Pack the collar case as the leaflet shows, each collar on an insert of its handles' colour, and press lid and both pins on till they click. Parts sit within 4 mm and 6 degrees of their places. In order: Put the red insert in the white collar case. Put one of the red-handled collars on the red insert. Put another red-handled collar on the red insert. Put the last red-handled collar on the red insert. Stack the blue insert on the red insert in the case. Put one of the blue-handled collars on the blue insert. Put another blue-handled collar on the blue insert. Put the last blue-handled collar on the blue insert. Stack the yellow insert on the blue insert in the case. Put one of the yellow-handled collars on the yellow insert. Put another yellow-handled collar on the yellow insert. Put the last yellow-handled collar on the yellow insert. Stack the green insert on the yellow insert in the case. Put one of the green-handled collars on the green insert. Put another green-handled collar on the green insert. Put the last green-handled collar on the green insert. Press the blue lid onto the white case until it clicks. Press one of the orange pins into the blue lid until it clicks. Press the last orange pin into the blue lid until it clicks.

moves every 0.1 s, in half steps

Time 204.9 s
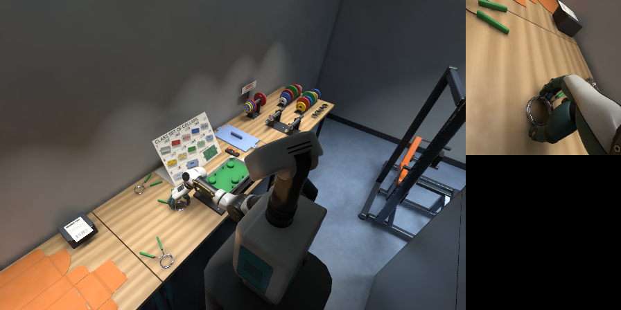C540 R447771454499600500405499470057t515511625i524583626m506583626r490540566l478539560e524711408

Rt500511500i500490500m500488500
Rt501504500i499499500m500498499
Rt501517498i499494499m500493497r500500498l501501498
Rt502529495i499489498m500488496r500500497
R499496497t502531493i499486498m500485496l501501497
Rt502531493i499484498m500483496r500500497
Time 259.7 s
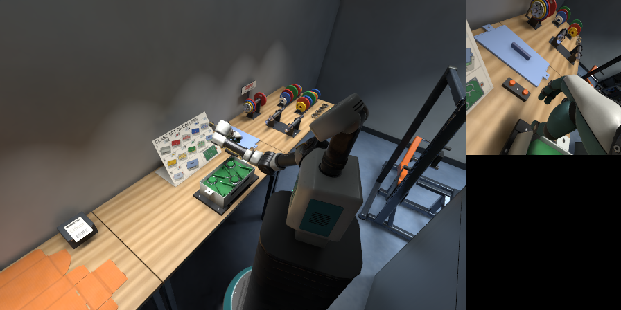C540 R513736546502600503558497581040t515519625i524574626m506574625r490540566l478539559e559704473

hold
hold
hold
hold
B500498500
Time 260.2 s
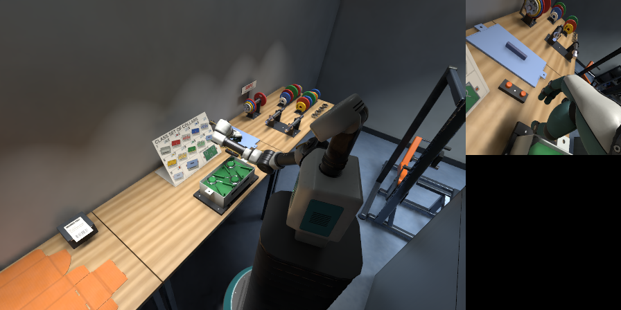C540 R514735546502600503560497580040t515519625i524574626m506574625r490540566l478539559e559703474

B501492500
B503483499
B505474499
B506466499
B507459499
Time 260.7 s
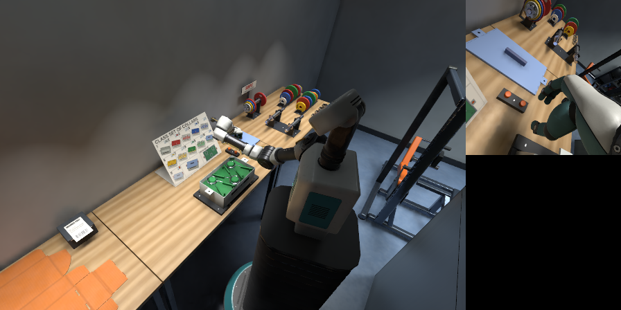C540 R516735557502600503560496580040t515519625i524574626m506574625r490540566l478539559e560703485

B508454498
B509449498
B510447498
R500496497 B510447499
B510448498
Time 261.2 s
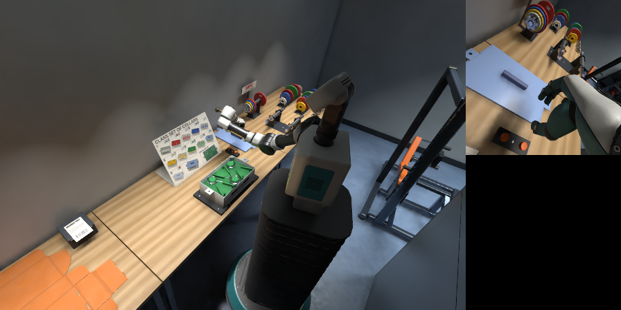C540 R520736586502600502561497579040t515519625i524574626m506574625r490540566l478539559e564703512

B509449498
B508452498
B507457499
B506464499
B505472499
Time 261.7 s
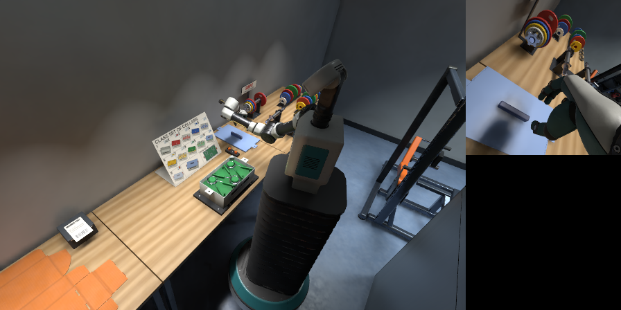C540 R525736611502600502561497579040t515519625i524574626m506574625r490540566l478539559e569703537

B504480499
B502489500
hold
hold
hold
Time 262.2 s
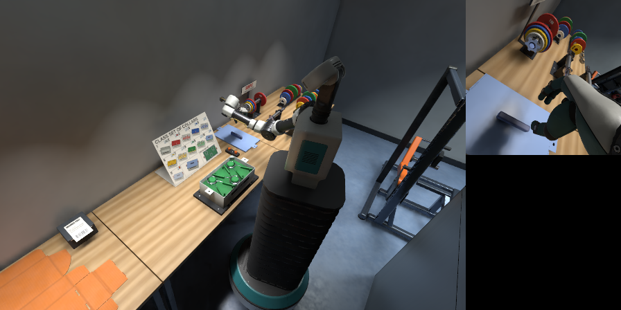C540 R525735616502600503561497579040t515519625i524574626m506574625r490540566l478539559e569704542

hold
hold
R500512500
R497528497
R497554494
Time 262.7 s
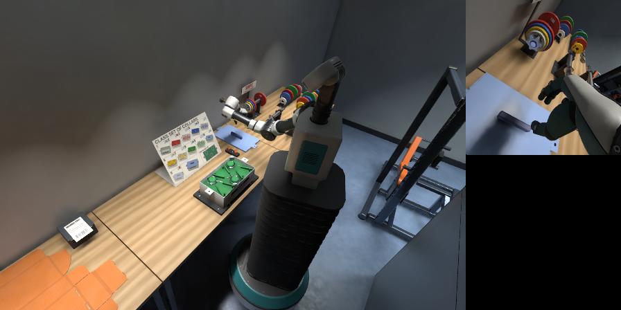C540 R525738616502600502561497579040t515519625i524574626m506574625r490540566l478539559e569704542

R496572496
R496582496500498500500
R496582498
R497564497
R497542497
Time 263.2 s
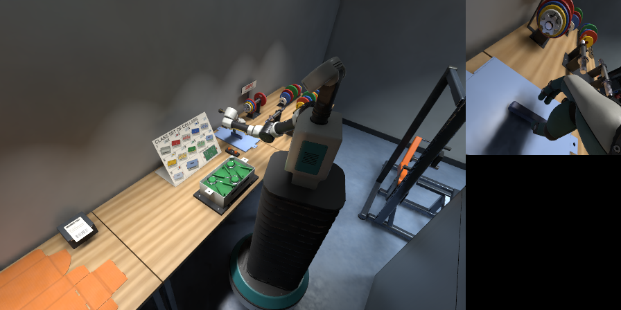C540 R524757616502600502561497579040t515519625i524574626m506574625r490540566l478539559e566705538

R500518497
R502504496
hold
hold
hold
R500502497t500504500i500496500m500496500
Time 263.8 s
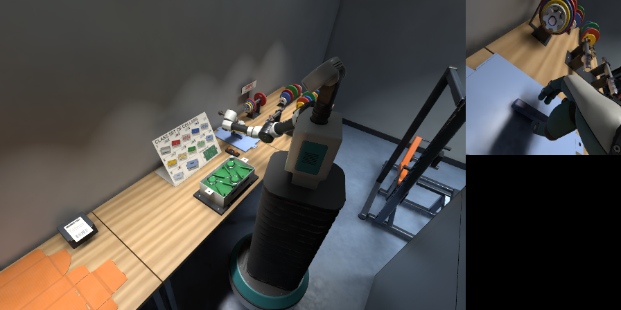C540 R524761616502600502561497579040t515519625i524574626m506574625r490540566l478539559e565705538

R502510496t500506499i500497499m500498499r500500499
R502522496t500504500i500497500m500497500r500501500
R502528496t500506499i500497500m500497500r500500499
R500526497t500499500i500501500m500501500r500500501
R501516499t500499500i500499500m500499500
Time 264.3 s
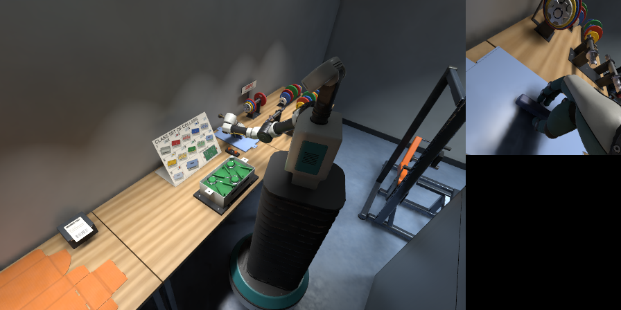C540 R524768616502600502561497579029t515525624i524570625m506570625r490540566l478539559e563704537

R503506497
Rm500499500
hold
Rt499504500i500495500m500496500
Rt499504500
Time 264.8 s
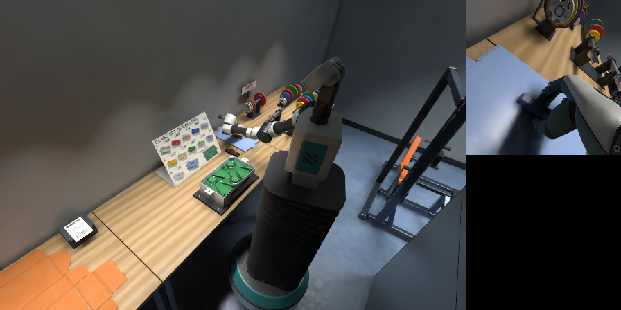C540 R524769616502600502561497579031t516524624i524570625m506570625r490540567l478539559e563703537

Ri500495500m500496500
R501498499501500499500t500505500i500495500m500496500
Ri500495500m500496500
R503498497t500505500i500495500m500496500
Rt500506500i500495500m500496500
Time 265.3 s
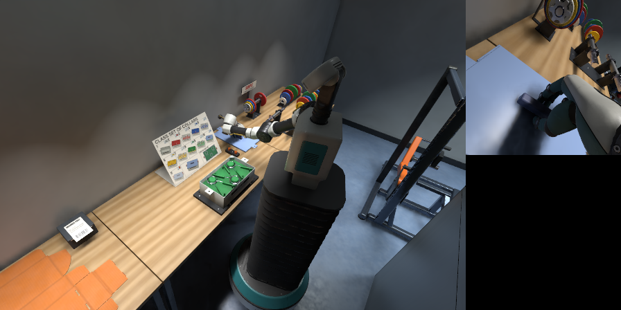C540 R524769616502600503561496579018t515528625i524561626m506562625r490540567l478539559e562703537

Rt500506500i500499500m500496500
Rt500506499m500495500
Rt500507499i500501499m501500500
Rt500507498i499494499m500498499r500500499
Rt501513496i499491498m499495497r500500497l501500498
